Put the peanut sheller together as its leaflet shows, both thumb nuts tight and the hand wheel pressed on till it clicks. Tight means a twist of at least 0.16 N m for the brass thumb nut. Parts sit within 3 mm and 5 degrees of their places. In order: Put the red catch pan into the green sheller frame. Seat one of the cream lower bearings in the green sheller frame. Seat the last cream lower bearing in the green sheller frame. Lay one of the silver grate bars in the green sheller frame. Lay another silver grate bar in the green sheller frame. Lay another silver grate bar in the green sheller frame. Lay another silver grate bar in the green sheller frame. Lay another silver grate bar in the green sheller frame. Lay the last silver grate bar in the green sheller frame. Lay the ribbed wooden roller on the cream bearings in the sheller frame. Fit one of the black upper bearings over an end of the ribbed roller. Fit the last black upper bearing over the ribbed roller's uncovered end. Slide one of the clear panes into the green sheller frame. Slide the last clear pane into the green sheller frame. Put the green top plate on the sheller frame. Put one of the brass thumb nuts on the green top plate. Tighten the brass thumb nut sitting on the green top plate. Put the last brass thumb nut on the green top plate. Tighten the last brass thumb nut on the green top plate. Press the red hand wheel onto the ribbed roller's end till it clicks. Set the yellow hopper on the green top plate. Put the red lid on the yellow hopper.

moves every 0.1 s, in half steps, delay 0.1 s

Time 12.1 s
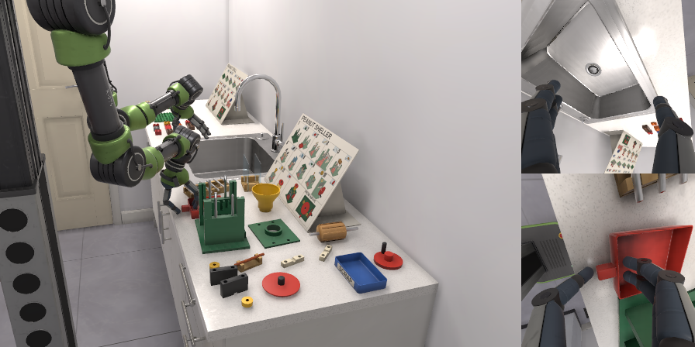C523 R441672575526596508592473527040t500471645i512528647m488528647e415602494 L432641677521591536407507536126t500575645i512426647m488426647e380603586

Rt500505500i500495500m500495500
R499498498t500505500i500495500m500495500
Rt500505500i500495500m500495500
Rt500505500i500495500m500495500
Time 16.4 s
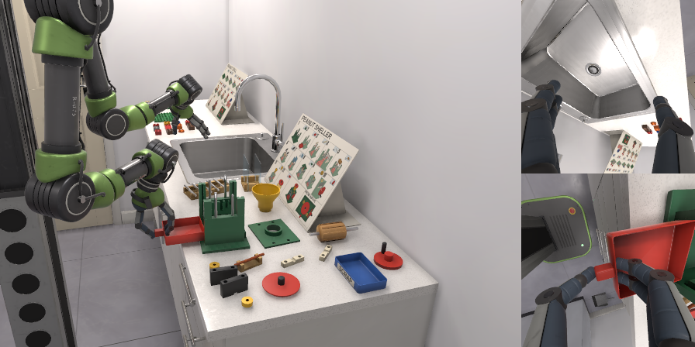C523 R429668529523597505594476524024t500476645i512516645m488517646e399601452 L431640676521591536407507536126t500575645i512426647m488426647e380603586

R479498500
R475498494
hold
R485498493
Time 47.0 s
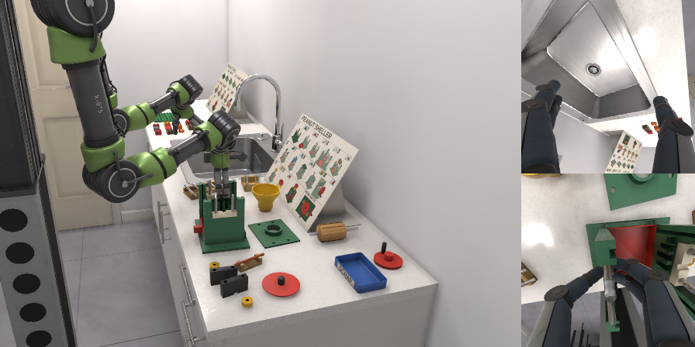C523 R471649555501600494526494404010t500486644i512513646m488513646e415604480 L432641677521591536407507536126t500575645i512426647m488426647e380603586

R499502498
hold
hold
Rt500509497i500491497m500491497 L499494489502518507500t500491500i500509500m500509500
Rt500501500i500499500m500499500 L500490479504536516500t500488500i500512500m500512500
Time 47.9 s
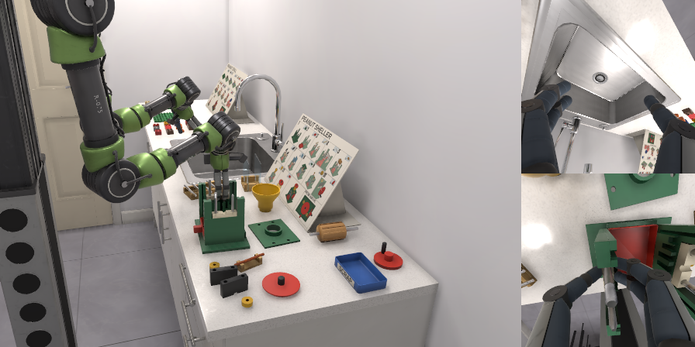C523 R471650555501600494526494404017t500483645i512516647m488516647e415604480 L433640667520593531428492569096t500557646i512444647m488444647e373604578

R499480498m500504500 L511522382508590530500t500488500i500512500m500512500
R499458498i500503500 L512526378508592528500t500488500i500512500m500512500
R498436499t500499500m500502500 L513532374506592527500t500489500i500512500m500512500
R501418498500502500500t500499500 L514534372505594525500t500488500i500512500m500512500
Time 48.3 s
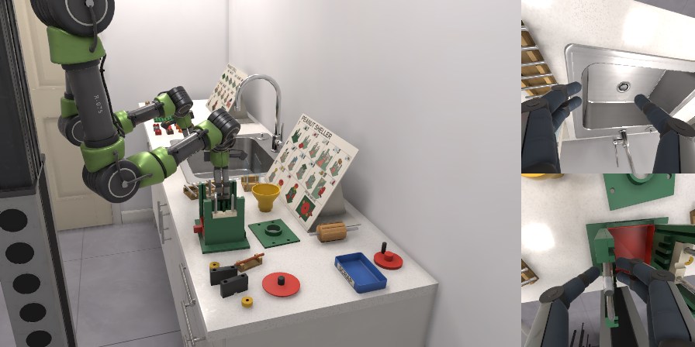C523 R471644555501600494526494404023t500480645i512520647m488519647e416604480 L435644648518595525474480595068t500543646i512458647m488458647e359603568

R511402493500506500500m500501500 L514538372504594522500t500488500i500512500m500512500
R529394481502510501500 L513540374504594520500t500488500i500512500m500512500
R564414461502516499500 L512542378502594520500t500488500i500512500m500512500
R600446440504520499500 L513542383503594518500t500488500i500512500m500512500
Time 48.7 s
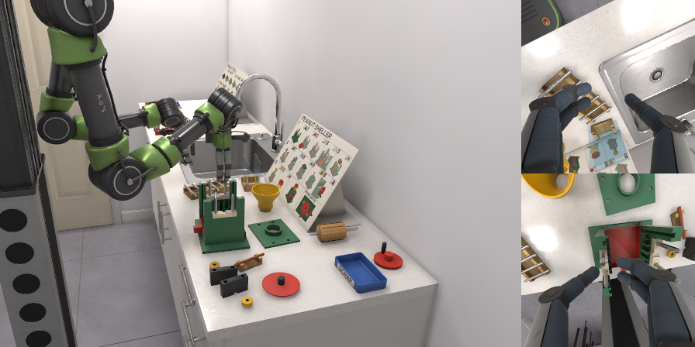C523 R475629553501600495521495402024t500479645i512520647m488520647e419603483 L438651627516597519529477593040t500529646i512472647m488472647e345599565

R625482425504522499500 L512544391502594515500t500488500i500512500m500512500
R635508420504522501500 L510544405502590513500t500491497i500507498m500507498
R636526418502522501500 L507538429501580511500t500497500i500503500m500503500
R633536419502522499500 L506530454500564508500t500493497i500506498m500506498
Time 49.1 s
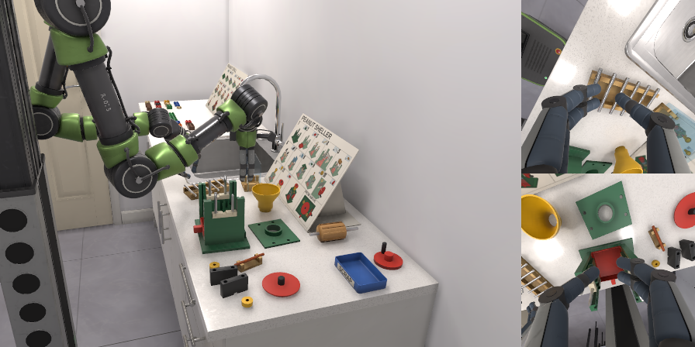C523 R497628540500600497508497400024t500479645i512520647m488520647e428601484 L439658611515598512573481566018t500517644i512482646m488482646e337596566

R628546422502522499500 L503520476499542504500t500482492i500514495m500514495
R618550427502522499500 Lt500498500i500502500m500502500
R595552441502520499500 Lt500492497i500507498m500507498
R569548458502516499500 Lt500510505i500494503m500494503
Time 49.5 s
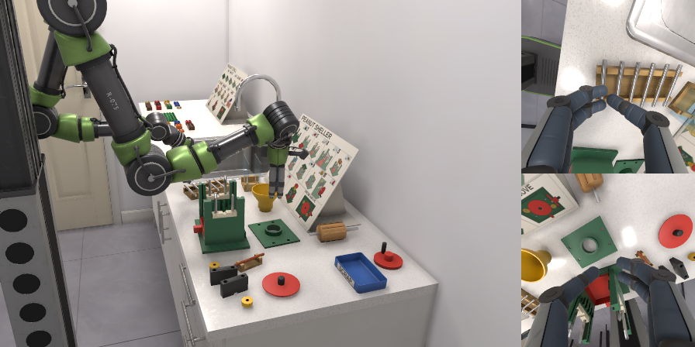C523 R517636529499600499496499400024t500479645i512520647m488520647e437599483 L440661608515598509584483551003t500509642i512489644m488489644e337596564

R539534476502510499500
R516516488501506498500
hold
hold
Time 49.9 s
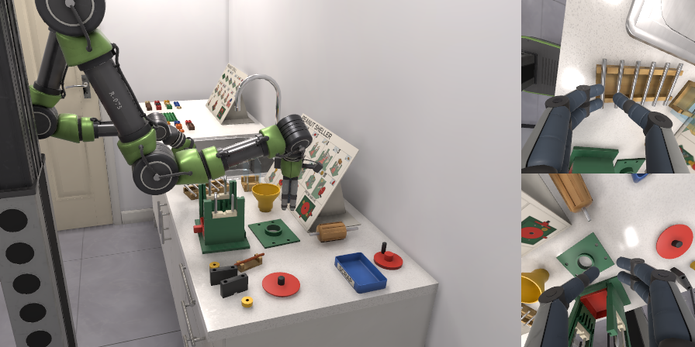C523 R522640525499600500491500400024t500479645i512520647m488520647e439598483 L440661608515598509584483551014t500516645i512485646m488485646e336596564

hold
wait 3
R498498501 L498500499
hold
hold
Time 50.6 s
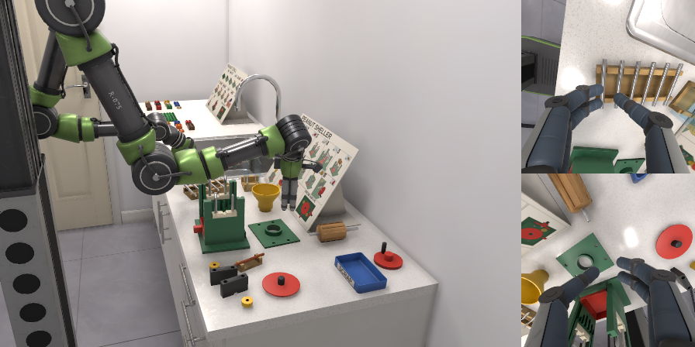C523 R522640526500600500491500400024t500479645i512520647m488520647e439599483 L440661608515598509584483551014t500516645i512485646m488485646e337596564

hold
L497522497500498500500
L495544496
L495556496
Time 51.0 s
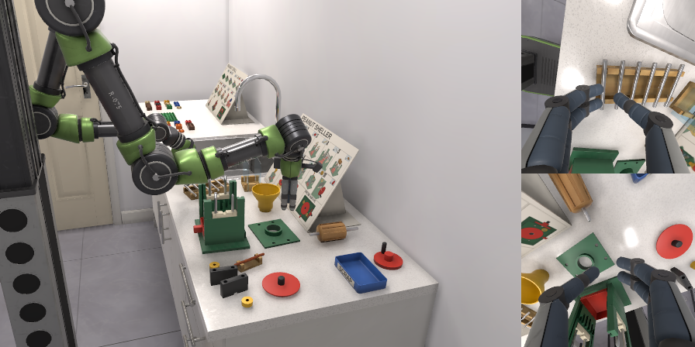C523 R522640526500600500491500400024t500479645i512520647m488520647e439599483 L440664608515599509584483552014t500516645i512485646m488485646e337596565

L497552497500498500500
L497534497
hold
hold
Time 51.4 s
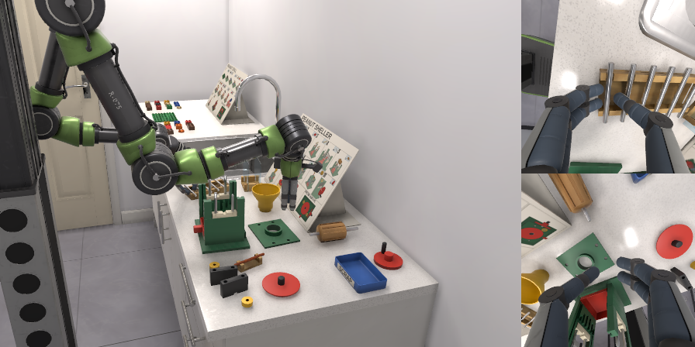C523 R522640526500600500491500400024t500479645i512520647m488520647e439599483 L439670608514599509583483553014t500516645i512485646m488485646e338597565

hold
hold
Lt500495500i500504500m500504500
hold
Lt500495500i500504500m500504500
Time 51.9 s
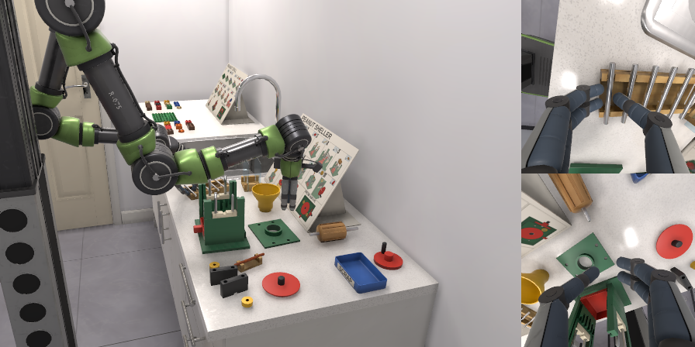C523 R522640526500600500491500400024t500479645i512520647m488520647e439599483 L439671607514599509583483553009t500513645i512487646m488487646e338597565

Lt500495500i500504500m500504500
Lt500501500i500504500m500504500
Lt500499500i500501500m500501500
L498500499t500495498i500502499m500502499
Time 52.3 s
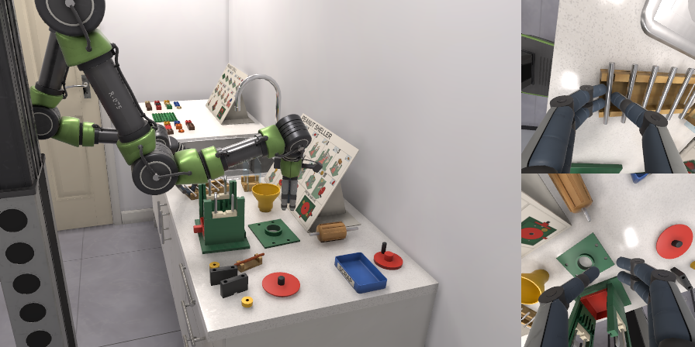C523 R522640526500600500491500400024t500479645i512520647m488520647e439599483 L439671607514599509583483553006t500513646i512490647m488490647e338597565

Lt500493497
Lt500493497i500503498m500504498
L498496499t500494498i500504498
L498492499
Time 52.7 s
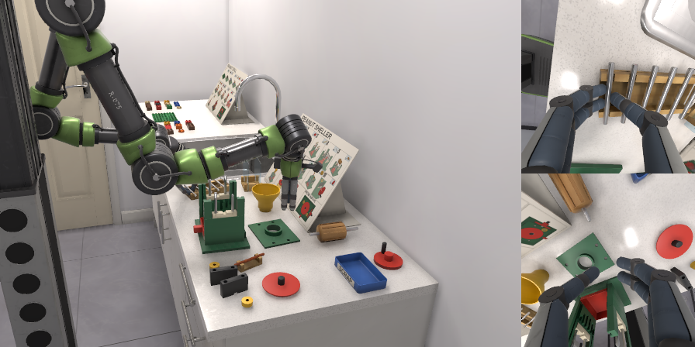C523 R522640526500600500491500400024t500479645i512520647m488520647e439599483 L439671608514599509583483553004t500511645i512489646m488489647e338597565

L498488499
L498482499
L499476498
L502460492499502502500
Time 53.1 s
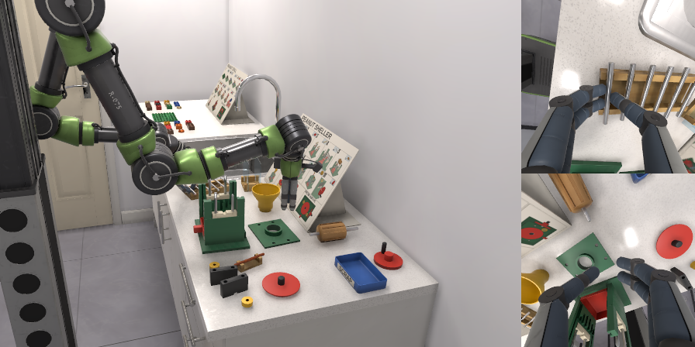C523 R522640526500600500491500400024t500479645i512520647m488520647e439599483 L439669608514599509583483553004t500510645i512489646m488489647e337596565

R500500500 L509444484499506502500
L522422461499508504500
L534408437498512506500
L547400414498512508500
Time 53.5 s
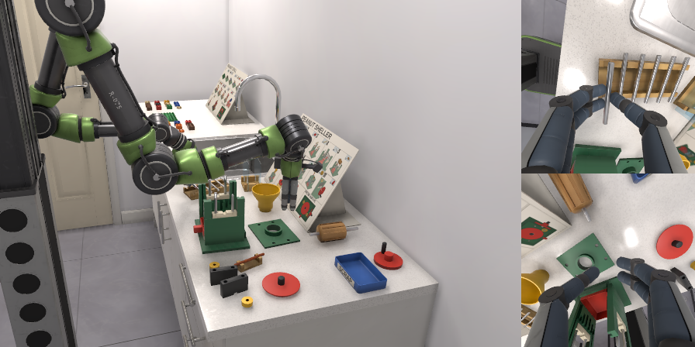C523 R522640526500600500491500400024t500479645i512520647m488520647e439598483 L442657602513599508586485549004t500510645i512489646m488489647e336597569

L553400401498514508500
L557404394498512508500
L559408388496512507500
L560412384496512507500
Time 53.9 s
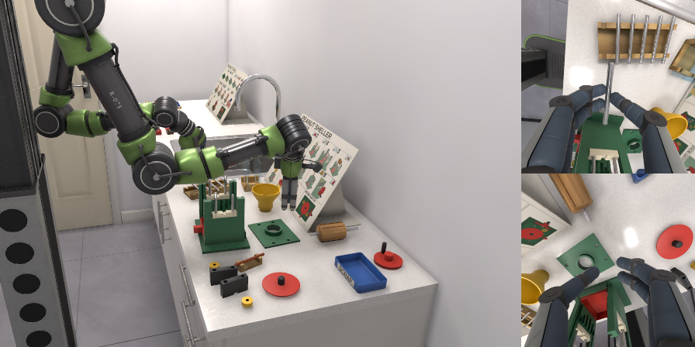C523 R522640526500600500491500400024t500479645i512520647m488520647e439598483 L452641586509599507589489543004t500510645i512489646m488489647e345600579

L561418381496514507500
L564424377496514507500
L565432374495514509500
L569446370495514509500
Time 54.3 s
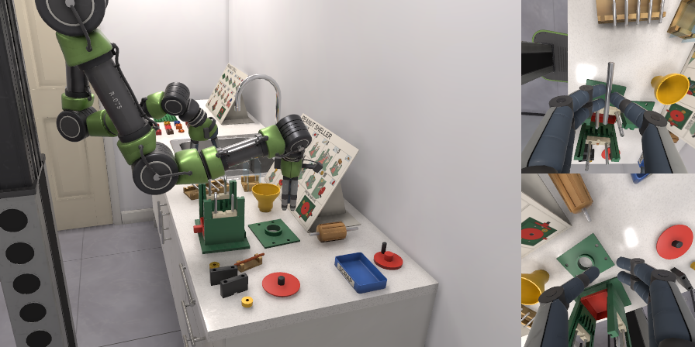C523 R522640526500600500491500400024t500479645i512520647m488520647e439598483 L462629566506600504593493536000t500508644i512491646m488491646e364604580

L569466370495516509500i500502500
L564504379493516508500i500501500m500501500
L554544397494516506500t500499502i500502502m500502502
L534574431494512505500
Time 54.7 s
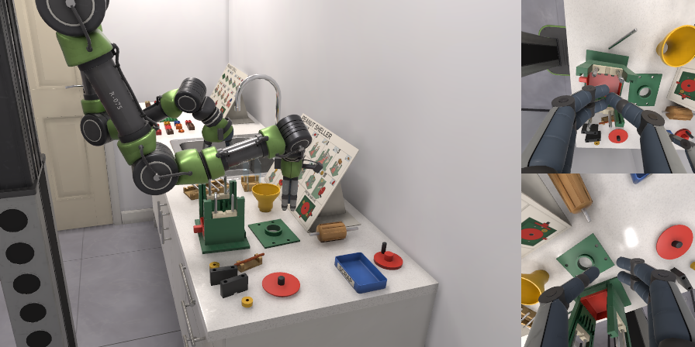C523 R522640526500600500491500400024t500479645i512520647m488520647e439598483 L472626548501600502596498529000t500505644i512493645m488493645e379604575

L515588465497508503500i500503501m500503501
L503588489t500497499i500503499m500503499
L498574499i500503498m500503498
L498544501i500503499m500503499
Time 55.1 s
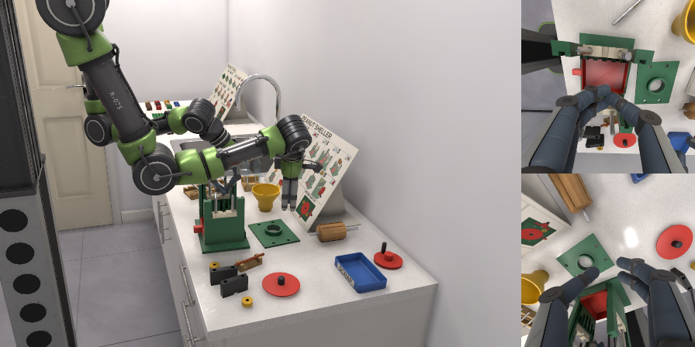C523 R522640526500600500491500400024t500479645i512520647m488520647e439599483 L476640541499600501597501525000t500505646i512495647m488495647e383603572

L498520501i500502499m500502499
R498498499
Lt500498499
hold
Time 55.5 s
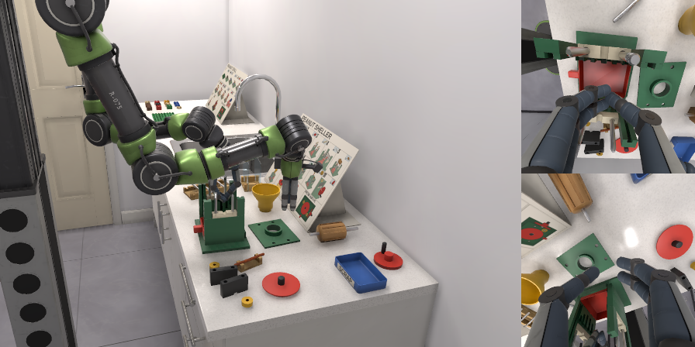C523 R522640526500600500491500400024t500479645i512520647m488520647e439598483 L476644541499600500597501525000t500505645i512495646m488495646e382604573

hold
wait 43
L498494501498496499500
L497470503483482493500t500499499i500501499m500501499
L496444507466462488500t500505500i500496500m500496500
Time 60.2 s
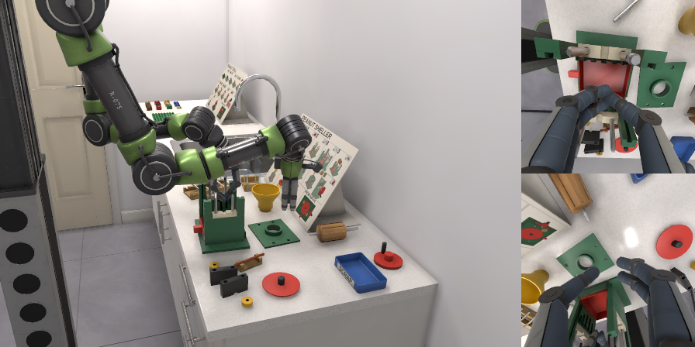C523 R522640526500600500491500400024t500479645i512520647m488520647e439599483 L476644541500600500597500526000t500505645i512495646m488495646e382604573

L495426511450444485500t500510500i500491500m500491500
L495422517443432487500t500511501i500490501m500490501
L494428519439428488500
L496438522438424492500t500504500i500496500m500496500
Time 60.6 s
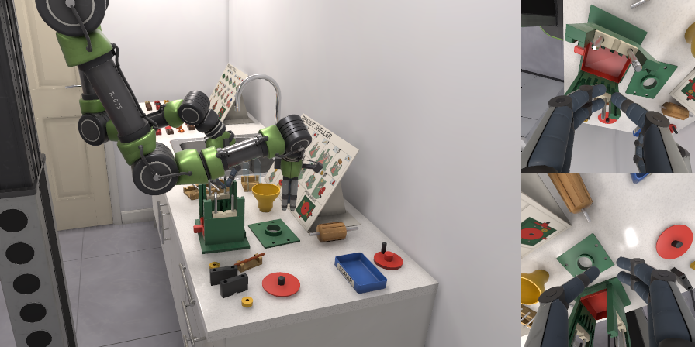C523 R522640526500600500491500400024t500479645i512520647m488520647e439599483 L475632543512596474584504554010t500514646i512487647m488487647e377604576

L495450524439422496500
L496460526440422498500
L494470527441422503500
L496478528441422503500
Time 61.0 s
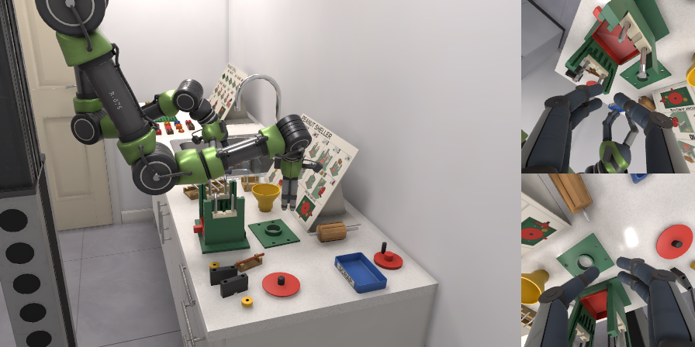C523 R522640526500600500491500400024t500479645i512520647m488520647e439599483 L476623547534580450550530582015t500517645i512485646m488485646e369604578

L496486528441420507500
L495492530441420507500
L495498530443418510500
L495504532445418510500
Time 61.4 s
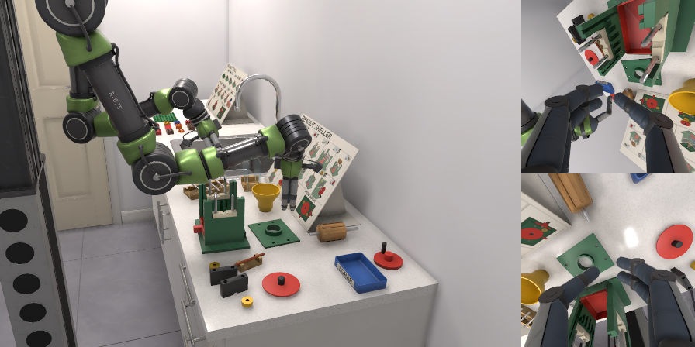C523 R522640526500600500491500400024t500479645i512520647m488520647e439598483 L476621551555564446510559580015t500517645i512485646m488485646e362604579

L495510532446418513500
L496514532446418513500
L496518532448416513500
L496522532450416514500
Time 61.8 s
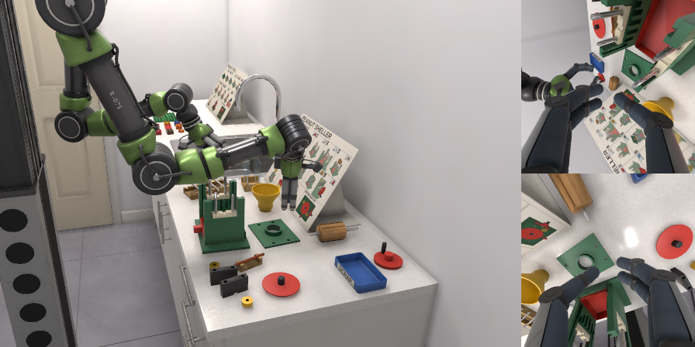C523 R522640526500600500491500400024t500479645i512520647m488520647e439598483 L476623557574553459472580553015t500517645i512485646m488485646e357603579

L496526532450414514500
L496530532452414515500
L497532530452414515500
L499534531452414515500
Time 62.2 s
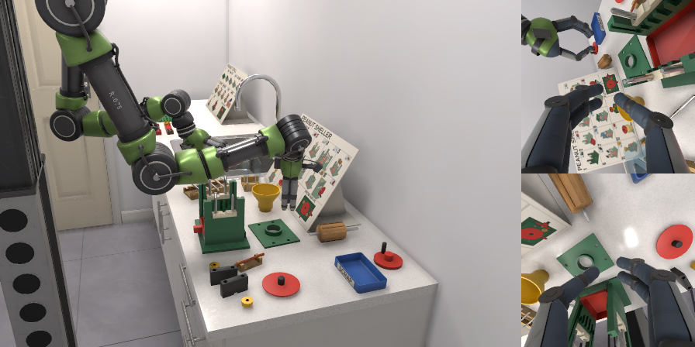C523 R522640526500600500491500400024t500479645i512520647m488520647e439598483 L476628563584552483449586510015t500517645i512485646m488485646e354602580

L499538531451414517500
L501540532453414517500
L501540532453414517500
L501542532455414518500
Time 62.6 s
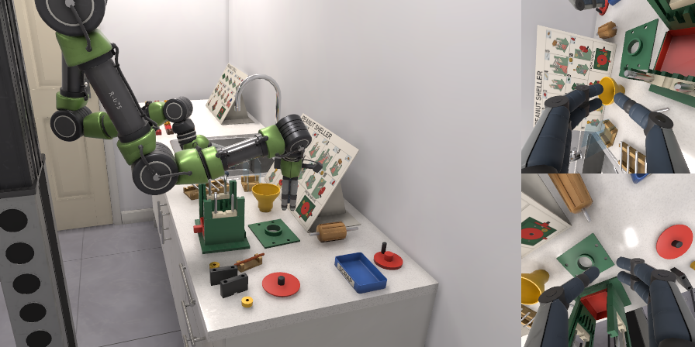C523 R522640526500600500491500400024t500479645i512520647m488520647e439598483 L476634568582557506448579467015t500517645i512485646m488485646e355602580

L501544530455412518500
L501544530455412518500
L502544528455412518500
L500546527455414518500
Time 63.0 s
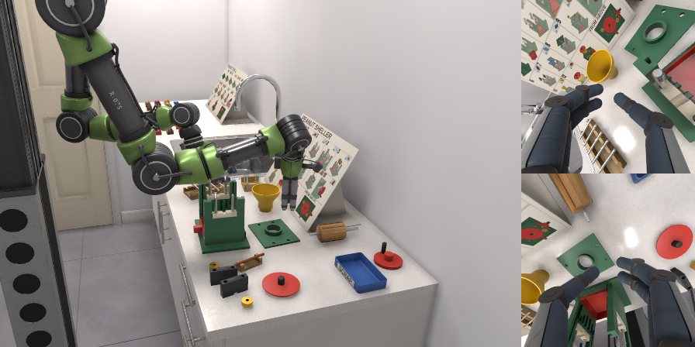C523 R522640526500600500491500400024t500479645i512520647m488520647e439598483 L477642574564571530472557423015t500517645i512485646m488485646e360603579

L503544526455414518500
L503546526452414519500
L503544524452414519500
L501546523452414519500
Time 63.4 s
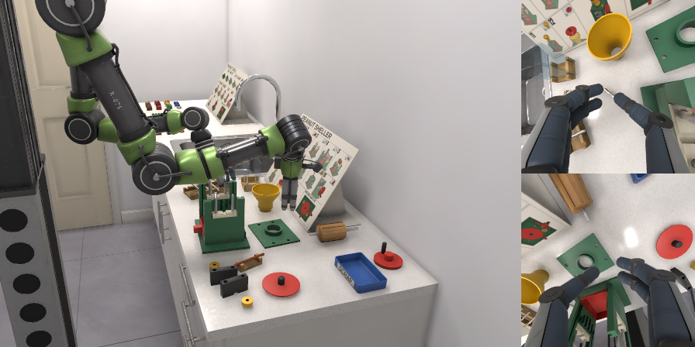C523 R522640526500600500491500400024t500479645i512520647m488520647e439598483 L477650578539586534510533406015t500517645i512485646m488485646e367604578

L502544521454414520500
L502544521454414520500
L502544520453414517500
L503542518453416517500
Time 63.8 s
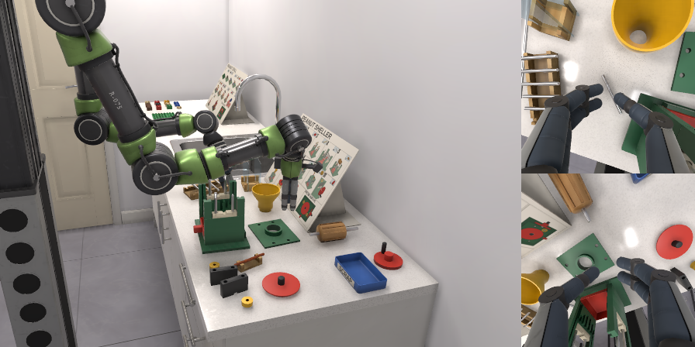C523 R522640526500600500491500400024t500479645i512520647m488520647e439599483 L477658582514596523553512416015t500517645i512485646m488485646e374604578

L500540513456422516500
L501534511459430513500
L498524506473452506500
hold
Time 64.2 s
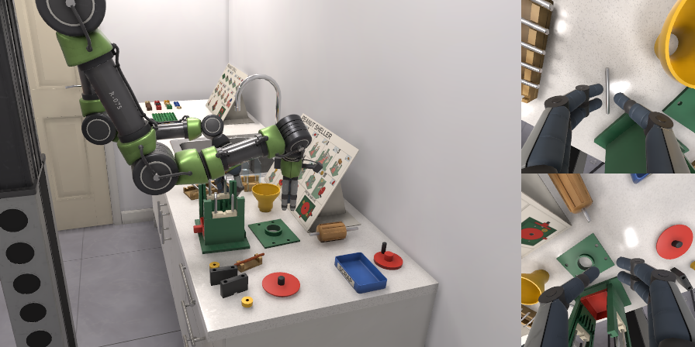C523 R522640526500600500491500400024t500479645i512520647m488520647e439599483 L477664583500600502582501442015t500517645i512485646m488485646e377604578

L498504499496490501500
L498500499
L498498499500500500500
hold
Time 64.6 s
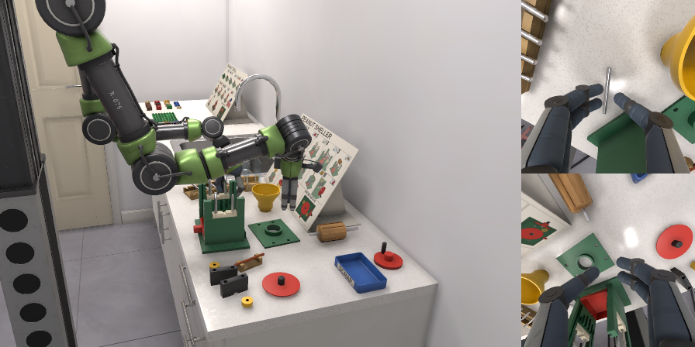C523 R522640526500600500491500400024t500479645i512520647m488520647e439599483 L477665583500600500584500446015t500517645i512485646m488485646e377604578

L496506499
L494518498
L492530498500502500500
L492536498
L494536500
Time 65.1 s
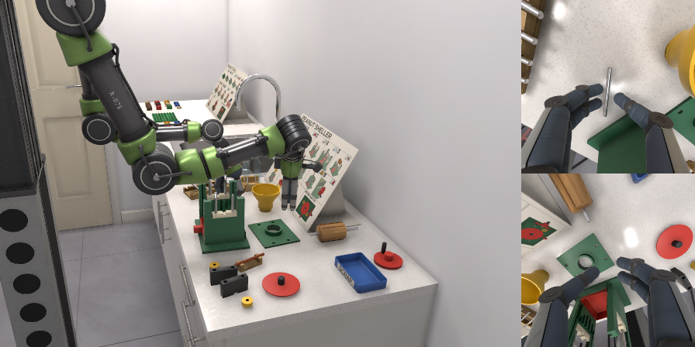C523 R522640526500600500491500400024t500479645i512520647m488520647e439599483 L476669583500600500584500445015t500517645i512485646m488485646e377604578

L496532501
L498524501
hold
L498504499
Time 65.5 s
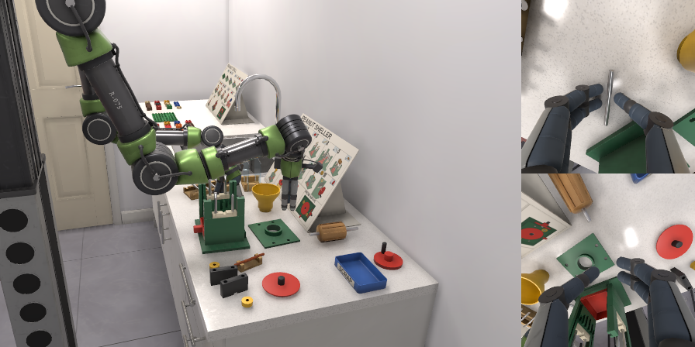C523 R522640526500600500491500400024t500479645i512520647m488520647e439599483 L476674583500600500583500445015t500517645i512485646m488485646e377604578

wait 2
L498500499500502500500t500496500i500505500m500505500
hold
Lt500496500
Lt500496500i500505500m500505500
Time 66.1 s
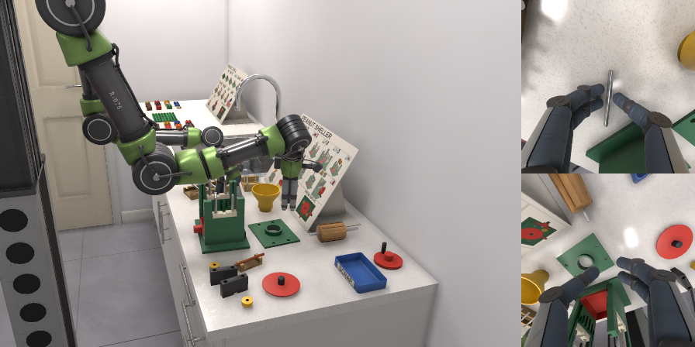C523 R522640526500600500491500400024t500479645i512520647m488520647e439599483 L476674583500600500583500444010t500514645i512488647m488488647e377604578

Lt500496500i500505500m500505500
Lt500496500i500505500m500505500
Lt500499500i500501500m500501500
L496500499t500497499i500502499m500502499
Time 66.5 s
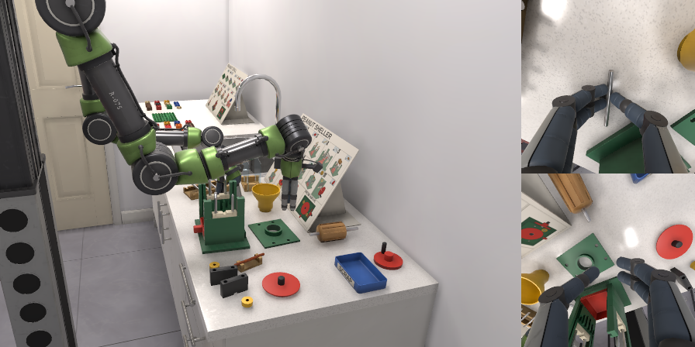C523 R522640526500600500491500400024t500479645i512520647m488520647e439599483 L476674583500600500583500444002t500511646i512492647m488492647e377604578

L489500497500508500500
L478500496500518500500t500496499i500503499m500503499
L470500495500526500500
L466500494500532500500
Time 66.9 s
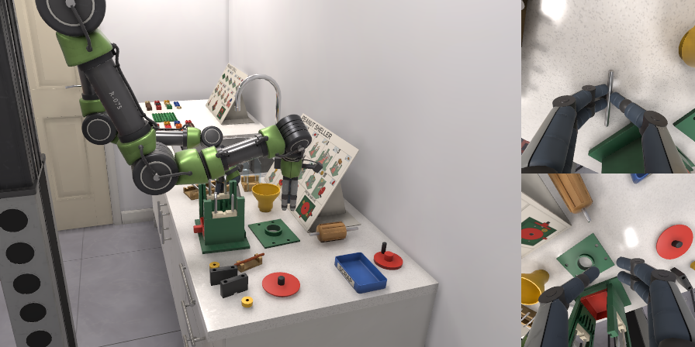C523 R522640526500600500491500400024t500479645i512520647m488520647e439599483 L474674583500600500580500440001t500511646i512492647m488492647e376604578

L464500493500534500500
L464500493500534500500
L464500495500534500500
L464502495500534500500
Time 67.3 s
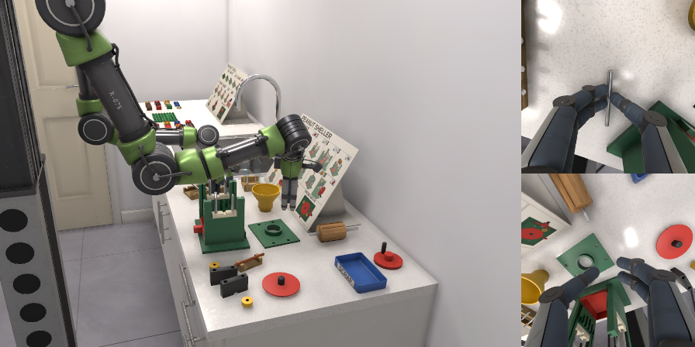C523 R522640526500600500491500400024t500479645i512520647m488520647e439599483 L469674582500600500567500426001t500510646i512492647m488493647e373604578

L462502493500534500500
L462502493499536502500
L462500493499536502500
L462500493499534502500
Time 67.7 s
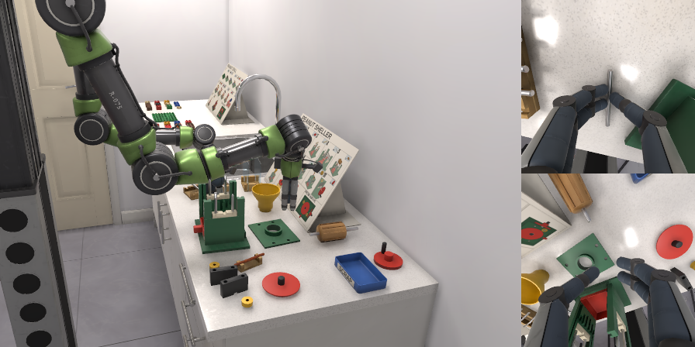C523 R522640526500600500491500400024t500479645i512520647m488520647e439598483 L463674581500600500551500414001t500510646i512492647m488493647e370604577

L464502493500530500500
L464502493500524500500
L462502495500516500500
L458502494
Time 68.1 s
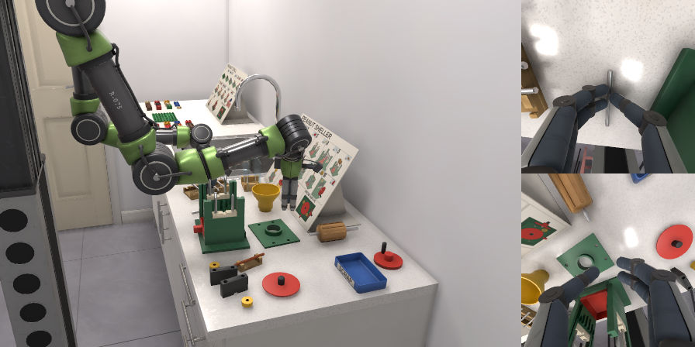C523 R522640526500600500491500400024t500479645i512520647m488520647e439598483 L458674580501600500536500407001t500510646i512492647m488493647e367604576

L456502493
L456502493499502502500
L456502493
L456502493502502501500
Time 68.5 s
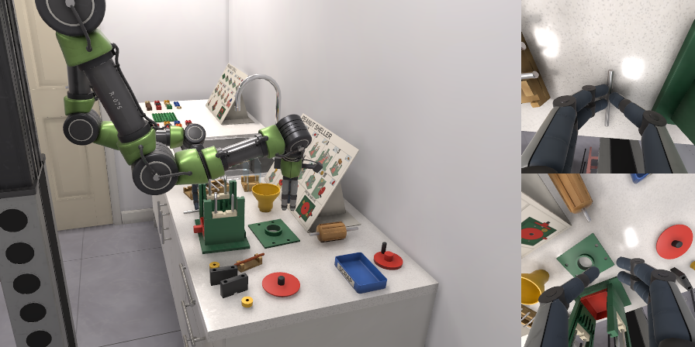C523 R522640526500600500491500400024t500479645i512520647m488520647e439598483 L451674579500600500534500406001t500510646i512492647m488493647e362603575

L456502493502502501500
L456502493
L455502490500502500500
L455502490
